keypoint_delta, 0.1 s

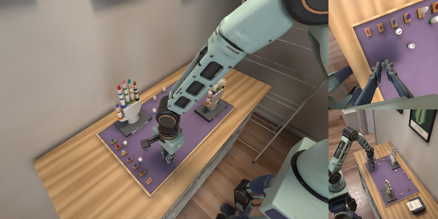R 14 621 294, 0 100 0, -67 0 74, 14. Base. Camera 658, 0 75 66, 100 0 0

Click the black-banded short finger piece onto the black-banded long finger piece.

R503496501490500510509500489 B500500500
